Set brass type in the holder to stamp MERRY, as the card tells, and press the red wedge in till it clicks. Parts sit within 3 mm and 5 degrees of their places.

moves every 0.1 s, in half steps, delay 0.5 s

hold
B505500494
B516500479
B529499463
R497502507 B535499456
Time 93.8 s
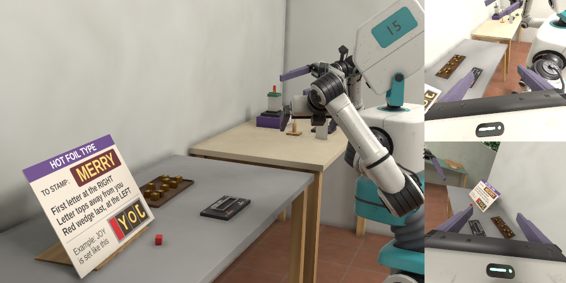C514 R573562710412522459454474585128e651608778 L570579619500552585600498501128e613603545

B531499462
L502500500 B517499478
hold
R503498493 L503498493
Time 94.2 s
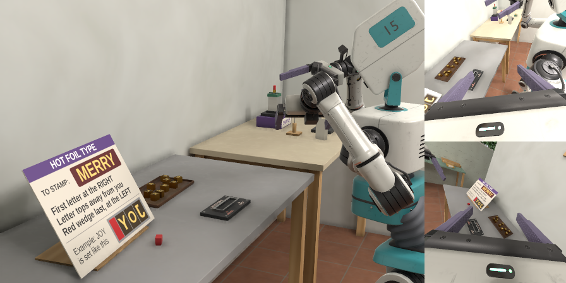C514 R572562717410522463458474587128e652608780 L565579625503552585600498497128e608603549

hold
hold
hold
hold
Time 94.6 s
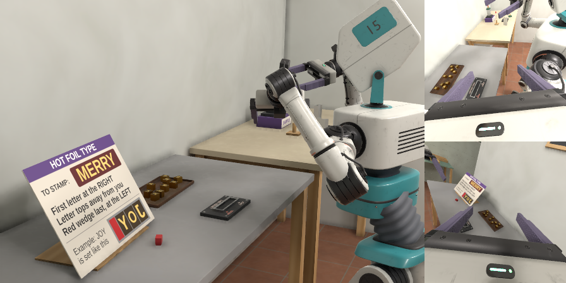C514 R569563734407522471466474590128e657608789 L554579644512553584599497487128e587603564

hold
L492502501500498498500
L479506506499496494500e484500503
L459514511496492488500e468500505
L438522518493486483500e453498510
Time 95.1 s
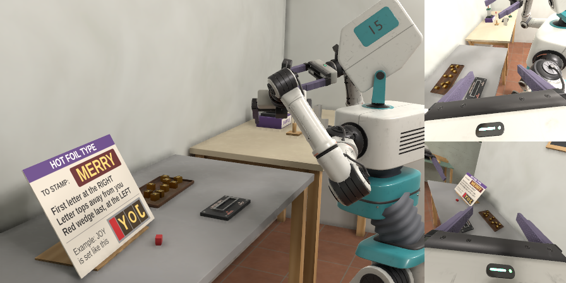C514 R570562732407522471466474590128e657608789 L555579642512552584599498488128e588603564

L421530527490482477500e439494514
L407540536486478474500e434494517
L396554544483474472500e421494527
L387566553477470471500e416492534
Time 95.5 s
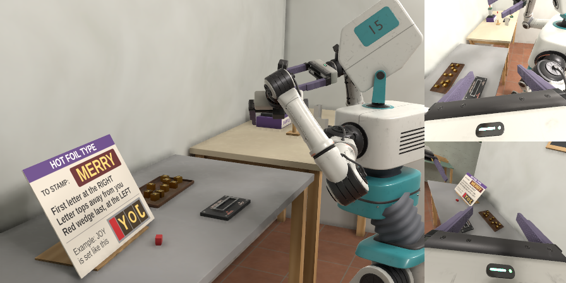C514 R570562733407522471466474590128e657608789 L552580643511553584599494490128e586603564

L383578562473466472500e412488543
L383588568467464475500e413486551
Re500502500 L388596569465462482500e414486559
L392600569462462488500e421480564
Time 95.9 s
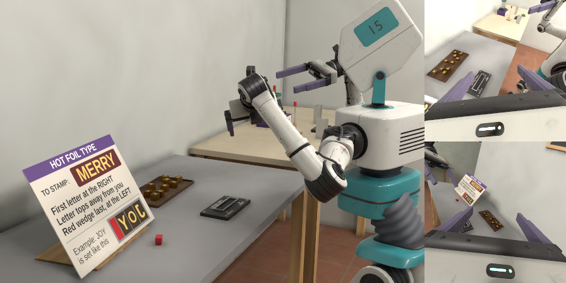C514 R570562733407522471466474590128e657608789 L533588650510558581597476506128e573602567

L397598566461460494500e426478567
L406592558462462502500
L413582551463466510500
Re498500500 L420570544466468514500e451480571
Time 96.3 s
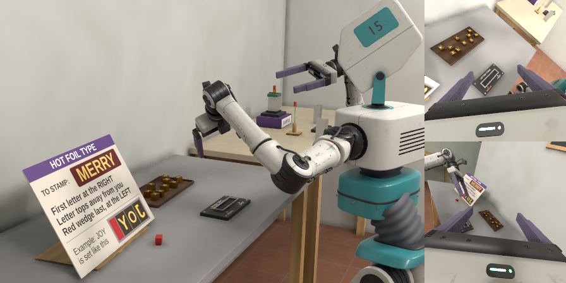C514 R570562733407522471466474590128e657608789 L507606663505573568585461535128e554600576

L429554536471472519500e462476565
L436536531475476522500e471480557
L449530523481482519500e476484553
L459518519486486516500e486486537
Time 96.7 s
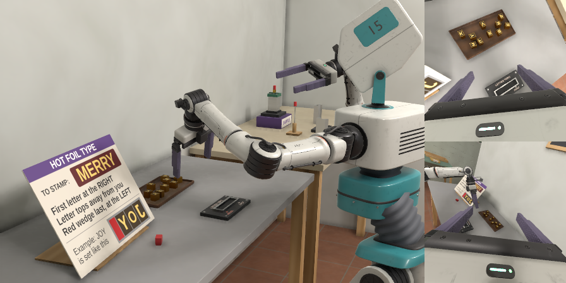C514 R570562733407522471466474590128e657608789 L486627677493590544569473567128e537595592

L472508513490490514500
L485504507495496509500
hold
L498502500500500502500
